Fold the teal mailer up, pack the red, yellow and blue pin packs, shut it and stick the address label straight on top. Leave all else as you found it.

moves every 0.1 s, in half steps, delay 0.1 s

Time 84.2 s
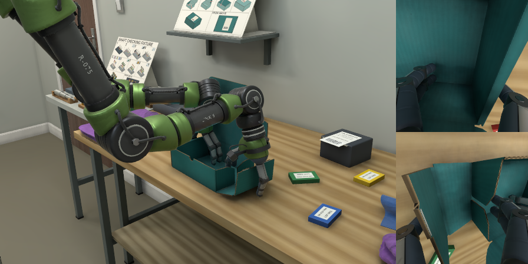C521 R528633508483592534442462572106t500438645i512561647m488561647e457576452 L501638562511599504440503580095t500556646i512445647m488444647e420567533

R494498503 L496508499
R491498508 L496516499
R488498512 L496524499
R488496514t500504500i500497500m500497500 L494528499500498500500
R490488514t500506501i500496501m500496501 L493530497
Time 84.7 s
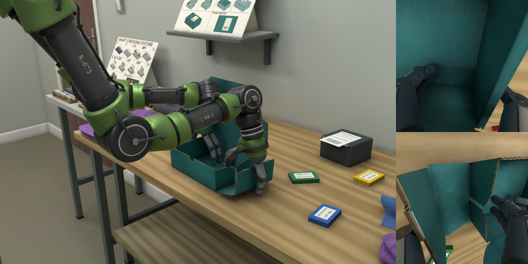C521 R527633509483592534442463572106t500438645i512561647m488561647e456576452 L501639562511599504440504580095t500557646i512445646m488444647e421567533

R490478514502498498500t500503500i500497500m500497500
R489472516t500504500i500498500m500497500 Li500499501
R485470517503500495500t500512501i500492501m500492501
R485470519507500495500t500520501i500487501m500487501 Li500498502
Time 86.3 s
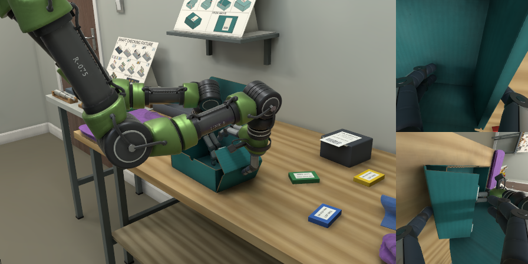C521 R521616515458557570455420538100t500438644i512555647m488556647e459577446 L501639562511599503440504580096t500557645i512445647m488444647e421567533

R502500500517496513500t500508501i500496500m500496500
R502502500512498508500t500507500i500496500m500496500
R500504500509498506500 Li500495501
R502506500t500507500i500496500m500496500
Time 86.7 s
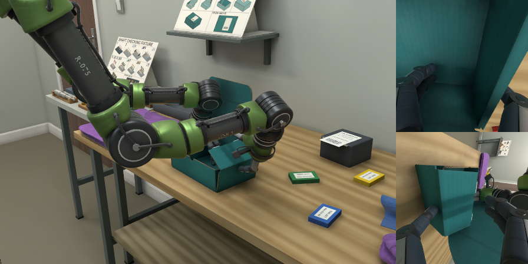C521 R521616515452544575461412527087t500446646i512549647m488550647e462576445 L501639562511599503440504580096t500557646i512445647m488444647e421567533

R502504500505500505500t500507500i500496500m500496500
R500506502t500507500i500496500m500495500 Lt500499500
R499506504t500507500i500496500m500495500 Li500495501
R497506505t500507500i500495500m500495500
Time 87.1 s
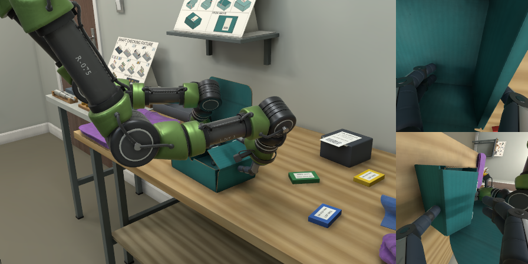C521 R521617514450541577464410524077t500451645i512545647m488545647e463575445 L501639562511599503440504580096t500557646i512445647m488444647e421567533

R497506507t500501500i500499500m500499500
R497506507t500504500i500498500m500498500 Lt500499501i500494501
R497508507t500503497i500500497m500500497
R497508507t500505500i500499499m500499499 Li500494500
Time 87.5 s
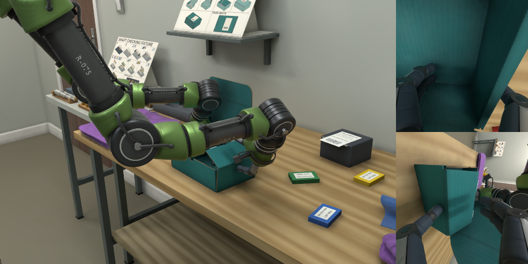C521 R521618515450540577464410524069t500455645i512541647m488541647e463575445 L501639562511599503440505580096t500557645i512445647m488444647e421567533

R497508507t500509500i500496499m500496499 L493530497
R497508507t500515498i500491498m500490498
R497508507t500515497i500489498m500489498
R497508507t500520495i500486497m500486497
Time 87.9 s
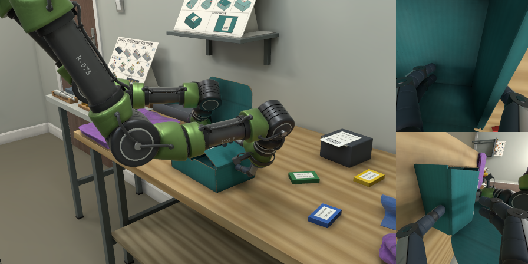C521 R521619516450541577464410524059t500461644i512537645m488537645e462575445 L501639562511599503440504580095t500557645i512444647m488444647e421567533

R495506509t500517495i500490497m500490497
R494506511t500516495i500492497m500492497
R492504514t500515494i500495497m500495497
R492504514t500513494i500496497m500497497 Li500493500
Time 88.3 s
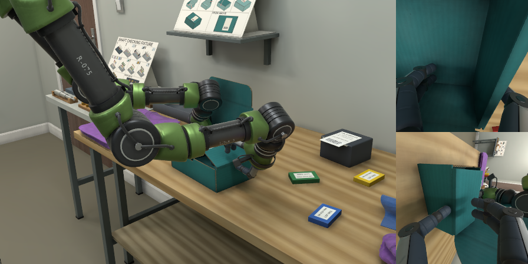C521 R521620516451541577464410525035t500472640i512524641m488524641e463575445 L501639562511599503440504580096t500557645i512445646m488444647e421567533

Ri500498497m500498497
Rt500507495i500500497m500500497 Li500492500
R495498509t500501496i500500495m500499495
Rt500501492i500500493m500500493
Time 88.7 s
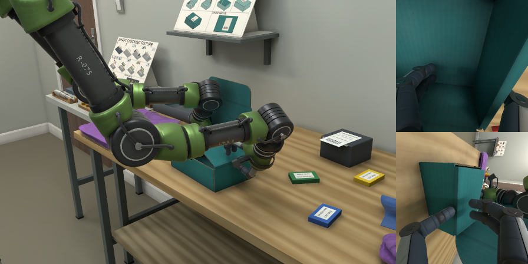C521 R521621516451541577464410525023t500480636i512520637m488520637e462575445 L501639562511599504440504580097t500557645i512443646m488444647e421567533

Rt500492492i500508495m500508495
Rt500482499i500516502m500517502 Li500495501
Rt500480503
Rt500484504i500510504m500510504 Li500496501
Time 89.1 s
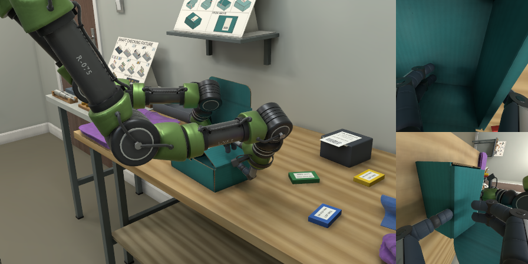C521 R520621517450540577464410524037t500473628i512526632m488526632e462575446 L501639562511599504440504580096t500556646i512442646m488444647e421567533

Rt500489503
Rt500494503 Li500497501
Rt500497503 Lt500500501
Rt500500502 Li500497501
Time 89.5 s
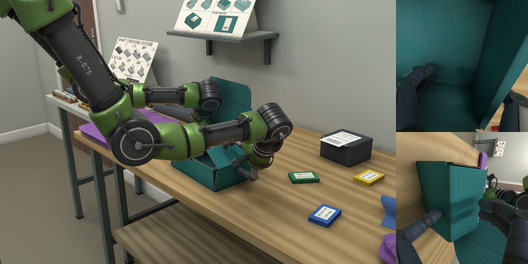C521 R520621517450540577464410524064t500455634i512536636m488536636e462575446 L501639562511599503440504580096t500557646i512443647m488444647e421567533

R498502502495500497500t500504501i500500499m500500499 Li500497501
R497506507484502489500t500505500 Li500497501
R496508511474506480500t500507499i500499499m500499499
R495508515467508475500t500507498 Li500497501
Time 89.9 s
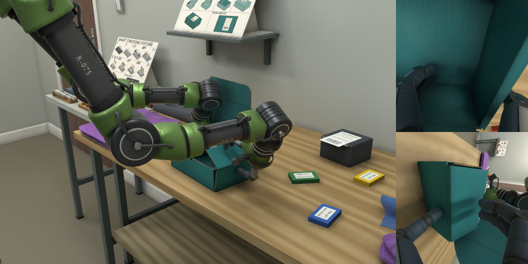C521 R520621517452546575461413529061t500458635i512536635m488536635e461576446 L501639562511599503440504580096t500557646i512443647m488444647e421567533

R495510515463508472500t500506498i500499499m500499499
R495510515463508472500t500505498
R495510515463508472500t500503500i500499500m500499500 Lt500499500i500498500
R494512513463508472500t500505500i500497500m500498500
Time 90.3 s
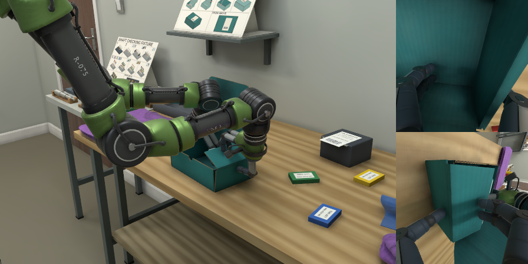C521 R520623519463566566451426546054t500463633i512535635m488535634e457577448 L501639562511599503440504580096t500557646i512443647m488444647e422567533

R494514511463508472500m500497500
R492516510464508470500t500504499i500497499m500497499
R492518510468510469500 Li500499501
R489520506470510467500
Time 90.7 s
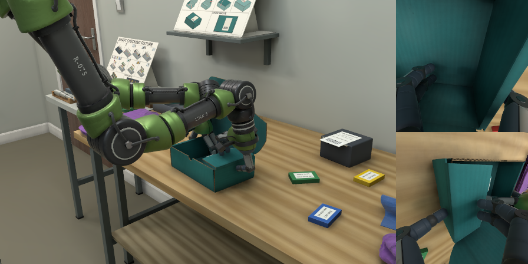C521 R519626521481585549442450564047t500468633i512533634m488532634e452578451 L501639562511599504440504580097t500557645i512443646m488444647e422567533

R491520504474510468500t500501499
R492520501478508469500
R494520499483508473500m500499499 Li500500502
R495520497488506476500i500499499
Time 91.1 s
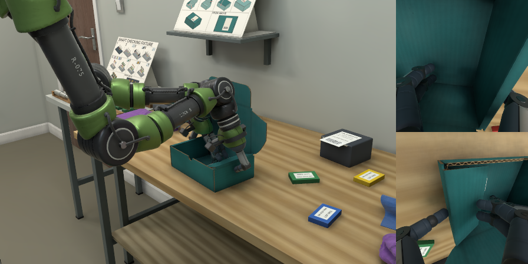C521 R518630521501593536439472574046t500469632i512532633m488531634e447579452 L501639562511599504440504580097t500557645i512443646m488444647e422567533

R495518497493504481500
R497516494497502484500t500501499
R499514496498502488500
R501514496498502488500m500500499 Li500501502
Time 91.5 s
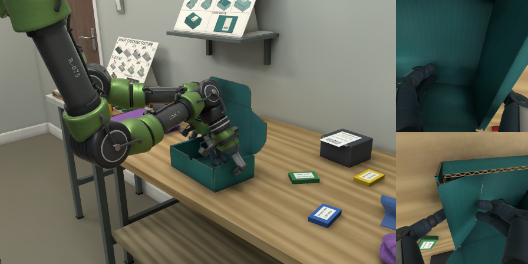C521 R517632520512594532438482576044t500469631i512531632m488531633e444580450 L501639562511599503440504580096t500557645i512443646m488444647e421567533

R499514496498502490500t500503497i500496497m500497497
R499512494500502490500 Lt500499501
R501510494500502490500t500503498i500495498m500497498 Li500501501
R501508494498502490500t500503499m500497499
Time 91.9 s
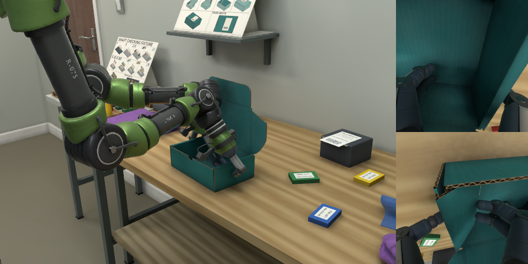C521 R517634519518593531438486577040t500472628i512530631m488528630e442580448 L501639562511599503440504580096t500557645i512443647m488444647e421567533

R501508496499502492500 Li500502501
R501508496499502492500i500496499m500498500
R501506496t500502500i500495499m500498500 L491530497500500502500
R501504496
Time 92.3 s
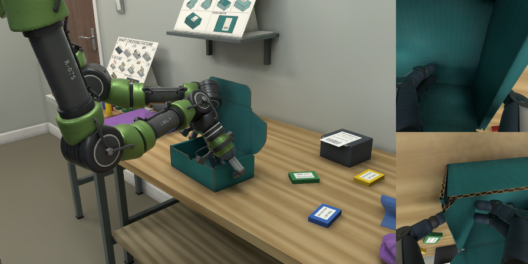C521 R518635518523592530438490578036t500474628i512529631m488526630e441581448 L501639562511599503440504580097t500557645i512443647m488444647e422567533

R501504496502500500500 Lt500499501i500502501
Rt500501500i500496499m500498500
R504502497502498502500t500501500i500496499
R504502499502498502500t500502500i500496499 Li500503501
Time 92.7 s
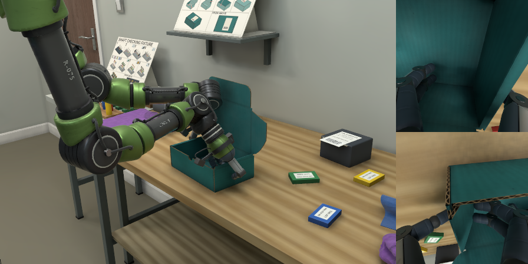C521 R518636517524592531439490578032t500476628i512527630m488524630e440581447 L501639562511599503440504580097t500557646i512443646m488444647e422566533

R504502497t500502500i500495499m500498500
R504502497502498502500t500503500i500494499m500498500
Rt500503499i500493498m500497499 Li500503502
R504502497502498502500t500503499i500492498m500497499
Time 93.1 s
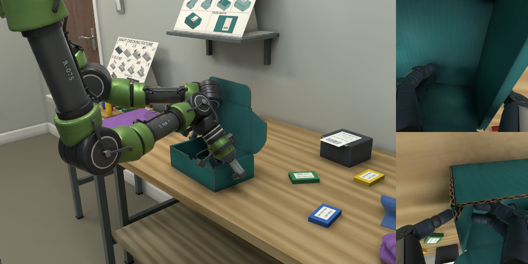C521 R518636517523592532438488578029t500478628i512527631m488522630e440581446 L501639562511599504440504580097t500557646i512443646m488444647e422566533

R504502497502500502500t500503499i500492498m500496499
R503504495502500502500t500503499i500492498m500496499 Li500504502
R503504495502500502500t500504499i500492497m500496499 Li500505502
R503504495502498502500t500504499i500491497m500495499 Li500506502
